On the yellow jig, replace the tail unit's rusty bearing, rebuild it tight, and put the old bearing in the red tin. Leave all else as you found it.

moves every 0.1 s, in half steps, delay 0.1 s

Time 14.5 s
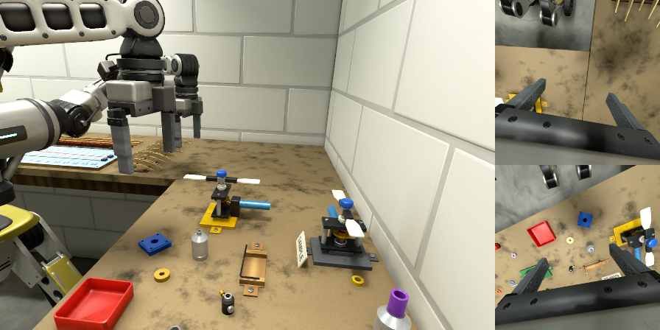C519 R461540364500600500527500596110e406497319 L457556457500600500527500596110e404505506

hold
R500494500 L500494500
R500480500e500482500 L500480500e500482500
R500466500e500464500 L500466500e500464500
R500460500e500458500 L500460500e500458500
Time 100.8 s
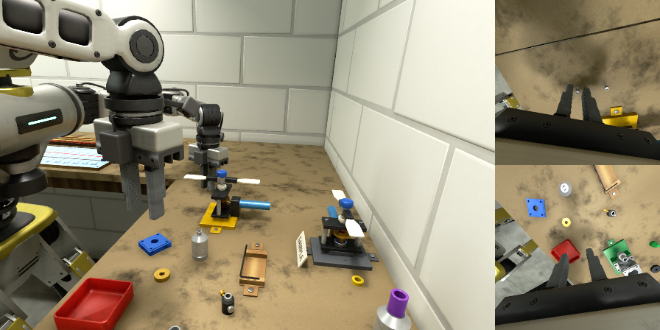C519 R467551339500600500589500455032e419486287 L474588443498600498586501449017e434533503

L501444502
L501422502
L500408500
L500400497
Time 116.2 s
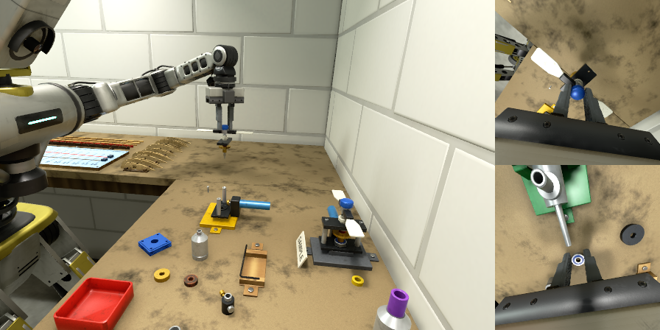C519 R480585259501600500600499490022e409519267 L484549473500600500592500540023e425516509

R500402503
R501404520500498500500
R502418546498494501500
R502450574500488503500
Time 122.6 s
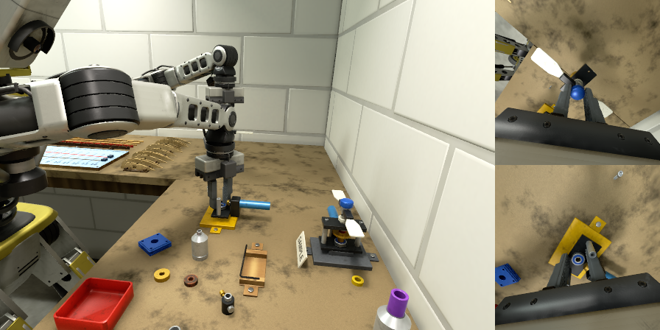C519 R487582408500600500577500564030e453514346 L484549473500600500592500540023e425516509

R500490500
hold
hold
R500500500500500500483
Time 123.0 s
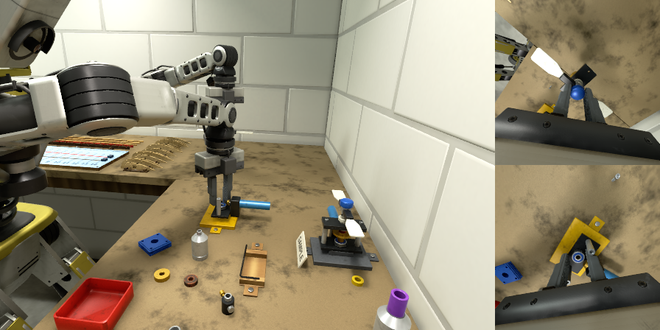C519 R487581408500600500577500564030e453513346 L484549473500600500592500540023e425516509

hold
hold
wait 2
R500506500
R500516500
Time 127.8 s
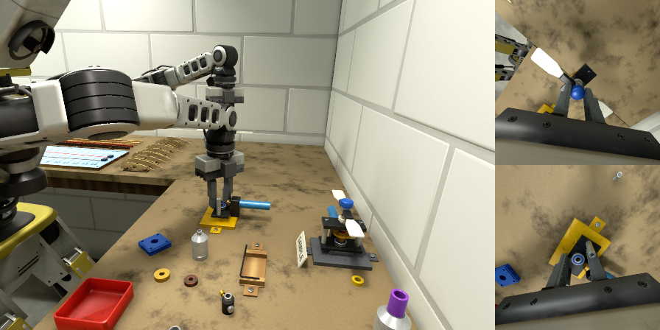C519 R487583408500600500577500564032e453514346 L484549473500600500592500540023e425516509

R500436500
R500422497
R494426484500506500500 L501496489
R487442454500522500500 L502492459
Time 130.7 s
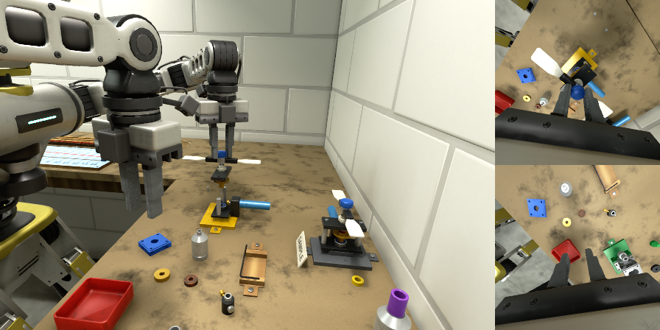C519 R467550339500600500589500455029e421494283 L488552407500600500591500542023e454509470

L500528500
L500516500
hold
hold
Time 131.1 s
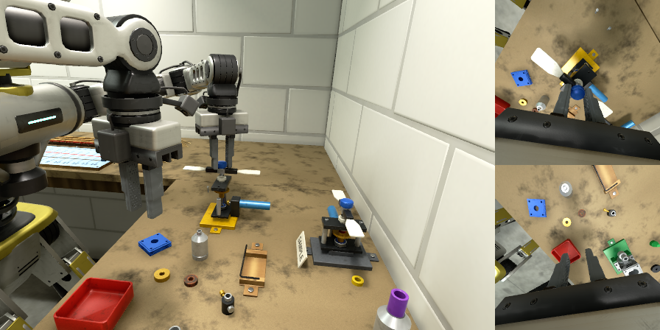C519 R467550339500600500589500455029e421494283 L488557407500600500591500542023e455512470

hold
L500500500
L500504500
L500508500
L500510500
L500510500
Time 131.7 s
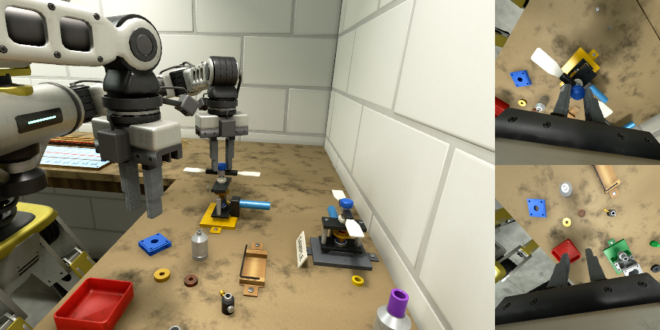C519 R467550339500600500589500455029e421494283 L488559407500600500591500542023e455512470

L500510500
L500510500e498498501
L500510500
L500508500
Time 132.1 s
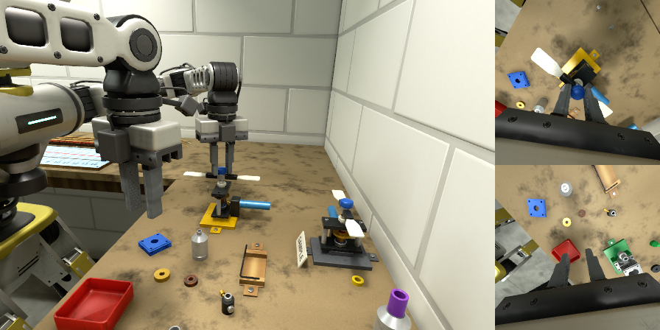C519 R467551339500600500589500454029e421494283 L488561407500600500591500542023e455513471

L500510500
L500510500
L500510500
L500510500
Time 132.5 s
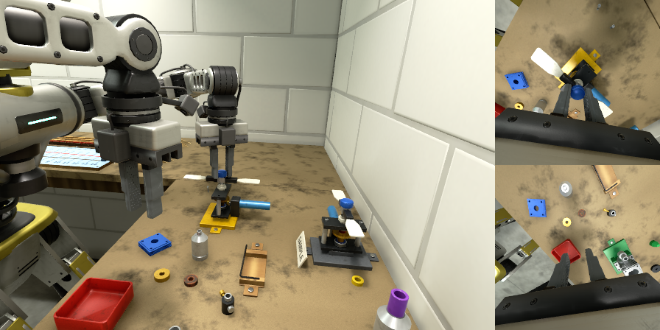C519 R467550339500600500589500455029e421494283 L488563407500600500591500542023e455514471

L500500500
hold
hold
hold
hold
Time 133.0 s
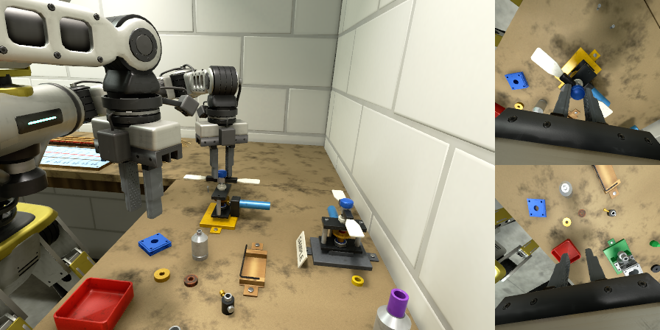C519 R467550339500600500589500455029e421494283 L488563407500600500591500542023e455514471

hold
L500500500500500500514
hold
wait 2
L500492500
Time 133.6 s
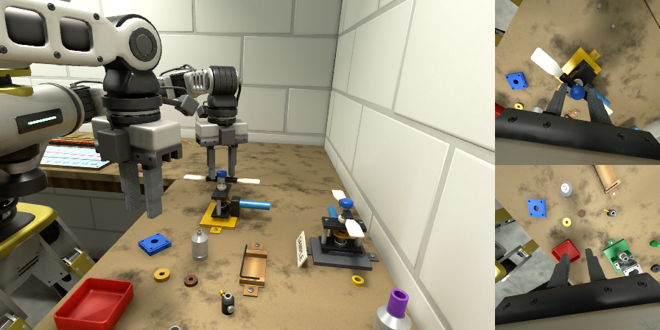C519 R467550339500600500589500455029e421494283 L488563407500600500591500542037e455514471

L500472500
L499454508500494500496
L499456530500476500500
L498468557500458500494
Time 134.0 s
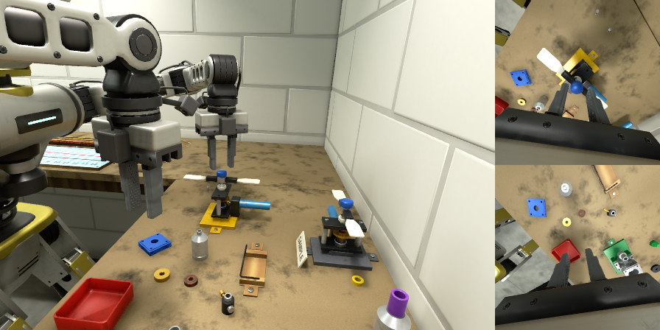C519 R467550339500600500589500455029e421494283 L488556408500600500589500546033e455512471

L496484579500442500500
L497494592501432502493e463496568
L497500595501430502500e457500570
L497510589500432500497e459506563
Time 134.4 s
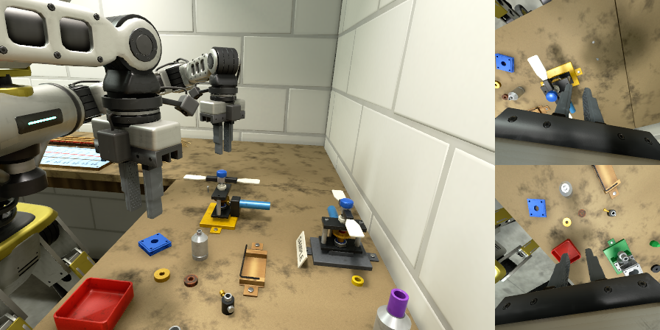C519 R467550339500600500589500455029e421494283 L487553426500600500559500580020e448510483

L497530574500444500500
L497552552500460500500
L499574527501480502500
L499584511
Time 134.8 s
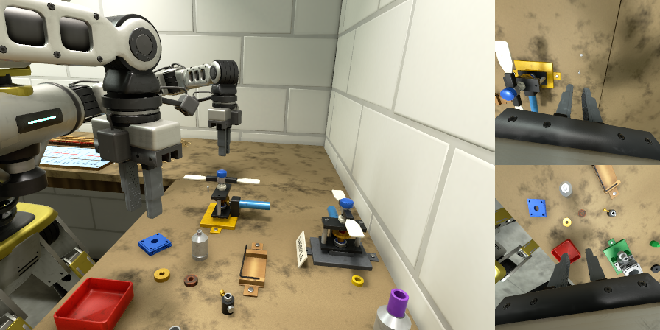C519 R467550339500600500589500455029e421494283 L486561441500600500525500597017e440513495

L500572503
L500550500
L499524498
hold
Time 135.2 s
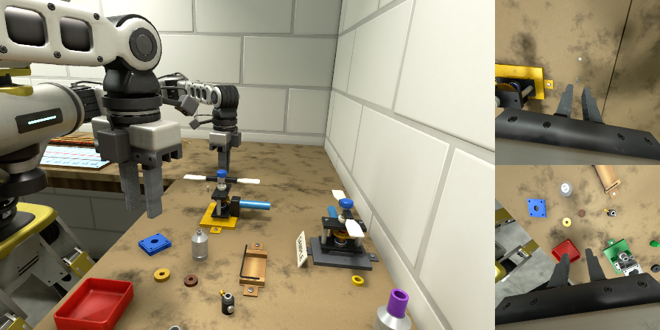C519 R467550339500600500589500455029e421494283 L486575441499600500525500597017e441520497

hold
L503516500
L506534500e503506497
L503544500
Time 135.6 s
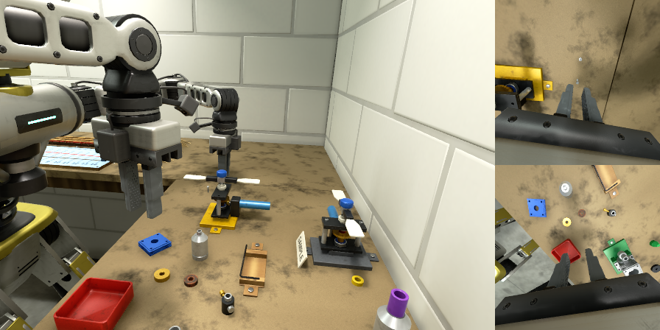C519 R467550339500600500589500455029e421494283 L486578441499600500525500597017e441521497

L502540499
L500532500
L500522500
hold
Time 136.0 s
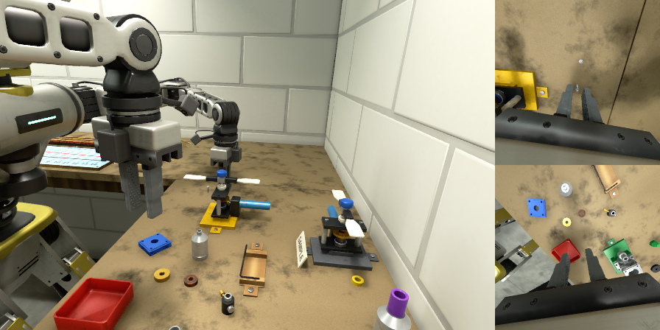C519 R467550339500600500589500455029e421494283 L487586441499600500525500597017e441524496

L500502500
L500500500500500500483
hold
hold
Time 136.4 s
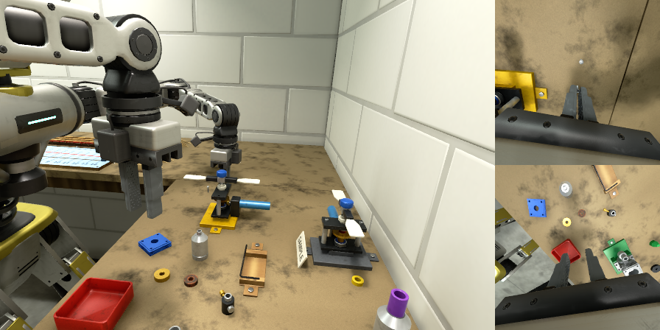C519 R467550339500600500589500455029e421494283 L487587441499600500525500597005e441524496

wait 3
L500470500
L500436500
L500412500
L500400500e496456495
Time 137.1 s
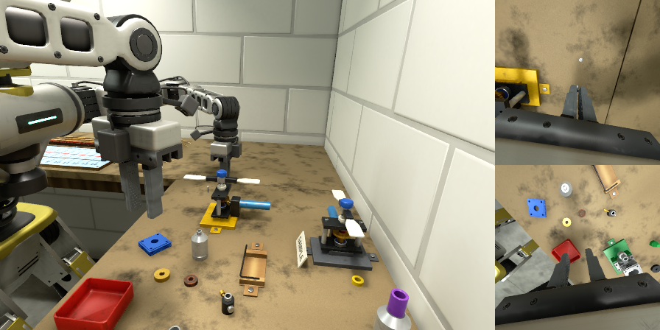C519 R467550339500600500589500455029e421494283 L487580441499600500525500597005e441522497

L500394497
L500398494500496500500
L501422486500482500500
L502448477500464500500
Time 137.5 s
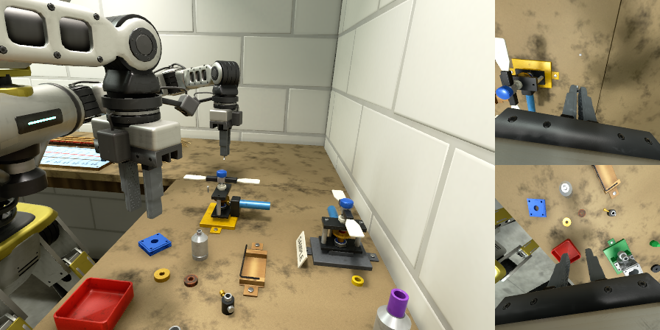C519 R467550339500600500589500455029e421494283 L487557441500600500524500597005e440513495

L502470472502442499500
L502484472502426499500e509478479
L502494472500418500500e509480479
R500500500 L503496469500416500500e510484478
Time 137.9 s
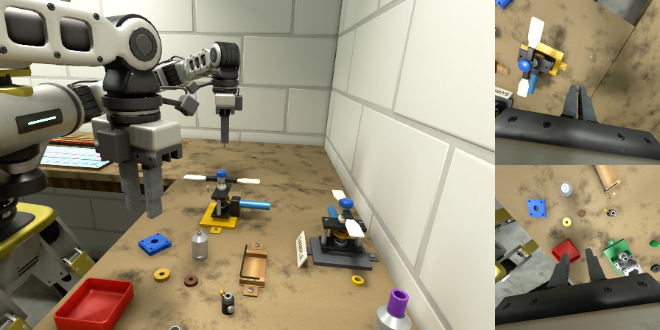C519 R467550339500600500589500455029e421494283 L487549435500600501483499599005e443507490

L503498466500418500500e511484475
L503500463499418498500
L502500462499416498500
L503500463500416500500
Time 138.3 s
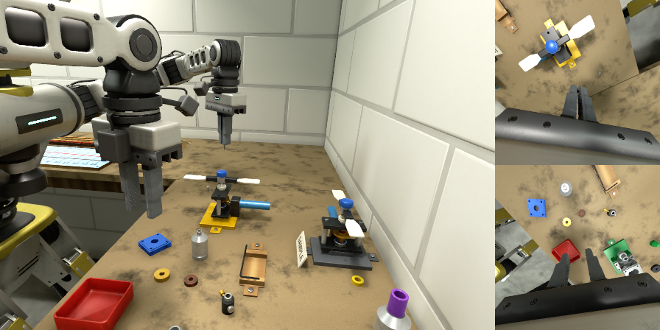C519 R467550339500600500589500455029e421494283 L488549428500600500428500569005e445504485

L503500463500416500500
L501502465500418500500e506482474
L503506466500422500500e506482474
L502516472500432500500e507492478
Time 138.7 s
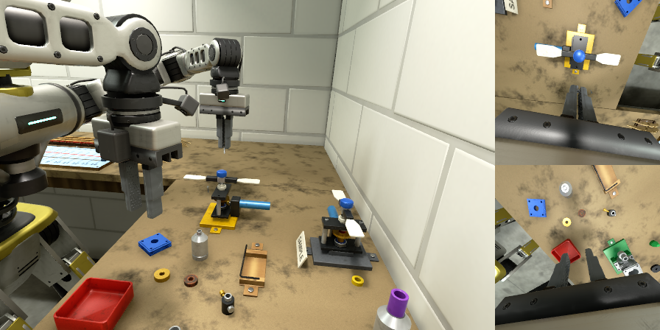C519 R467550339500600500589500455029e421494283 L488549419500600500401500512005e448501478

L501542483499460498500
L500564494
L500566500500498500500
L500554500
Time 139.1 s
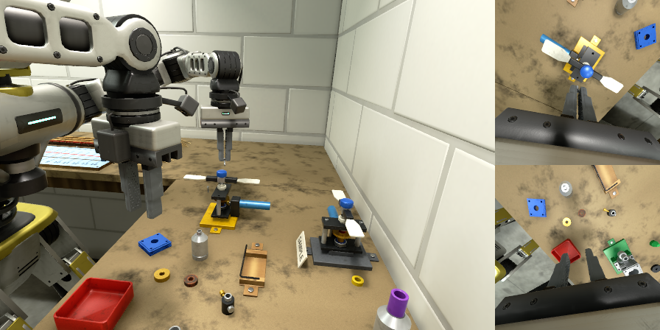C519 R467550339500600500589500455029e421494283 L489557415500600500402500480005e450503476

L500530500
hold
hold
hold
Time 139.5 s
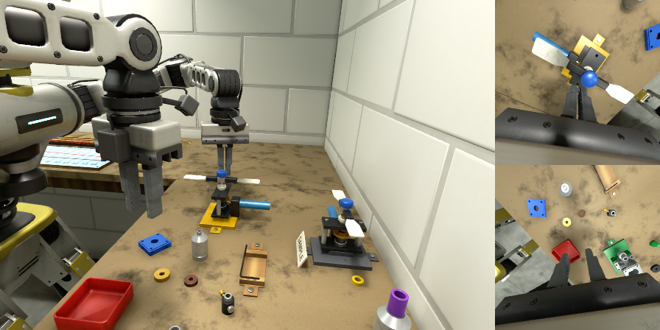C519 R467550339500600500589500455029e421494283 L489565415500600500402500480005e451506476

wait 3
L500502500
L500508500
L500512500
L500512500501500502500
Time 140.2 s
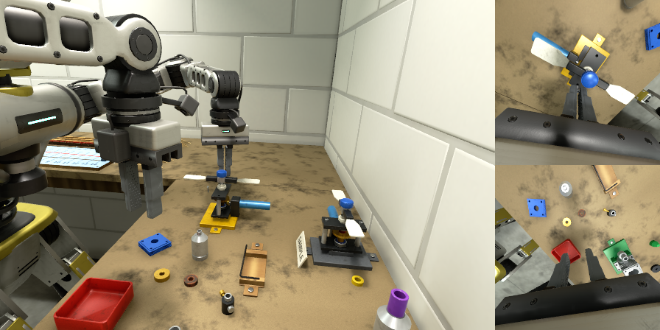C519 R467550339500600500589500455029e421494283 L489566415500600500402500480005e451506477

L500512500
L500512500
L500510500
L500510500
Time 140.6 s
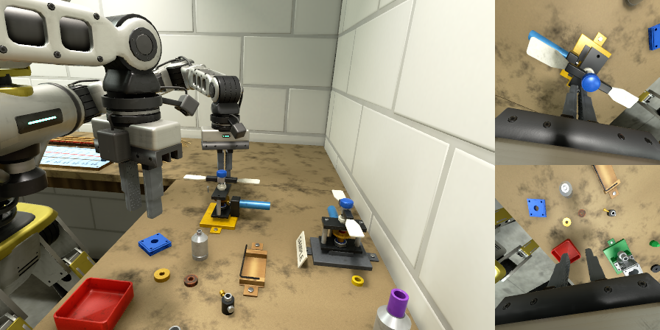C519 R467550339500600500589500455029e421494283 L489568415499600501402500480005e451507476

L500512500
L500512500
L500510500
L500500500
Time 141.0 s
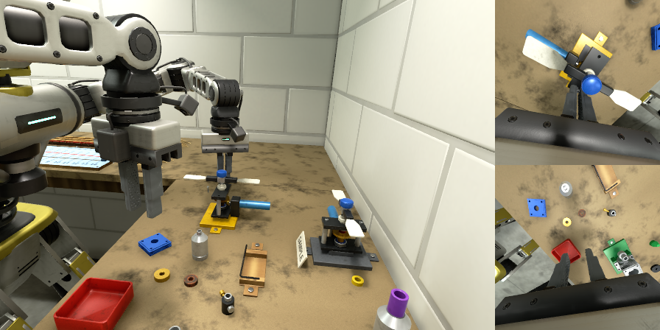C519 R467550339500600500589500455029e421494283 L489571415499600501402500480005e452508476

hold
hold
hold
hold
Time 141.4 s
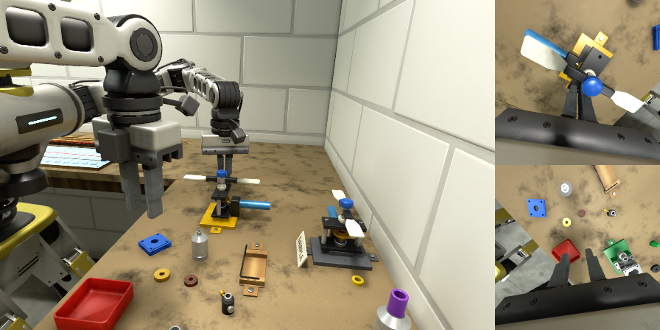C519 R467550339500600500589500455029e421494283 L489571415499600501402500480005e452509476

hold
L500502500500514500500
L500502500500530500500
L500502500500536500500
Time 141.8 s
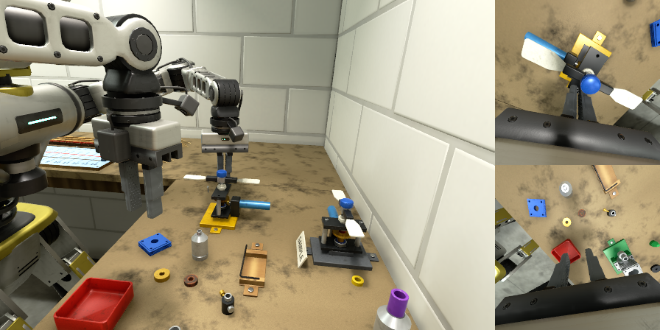C519 R467550339500600500589500455029e421494283 L489570415500600501401500487005e452509476

L500504500500532500500
L500504500500506500500
L500502500500478500500
L500500500500464500500
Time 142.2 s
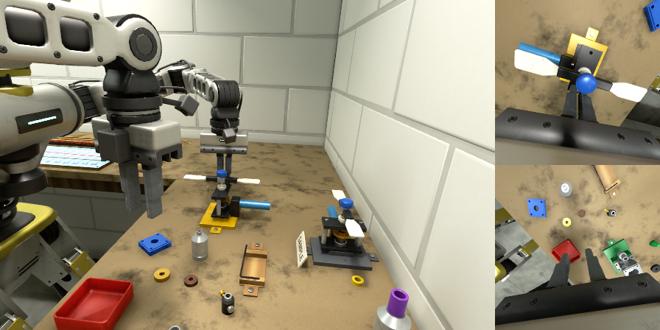C519 R467550339500600500589500455029e421494283 L489571415500600501400500499005e452510477

L500500500500466500500
L500502500500480500500
hold
L500500500
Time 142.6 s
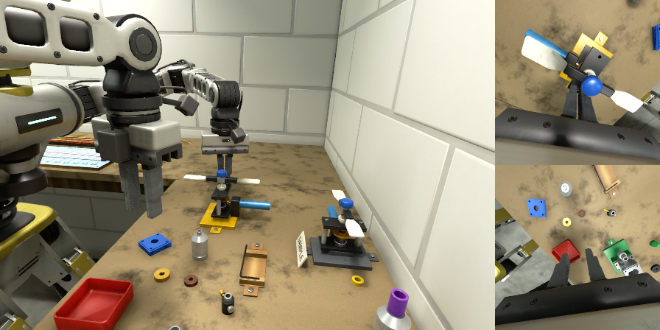C519 R467550339500600500589500455029e421494283 L489571415500600501402500480005e452510477

L500498500500500500500
L500498500
L500500500
L500504500
L500506500
L500508500
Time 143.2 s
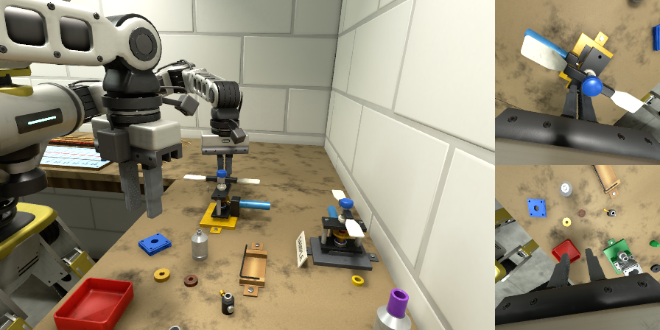C519 R467550339500600500589500455029e421494283 L489571415500600501402500480005e452510477

L500500500
hold
hold
hold
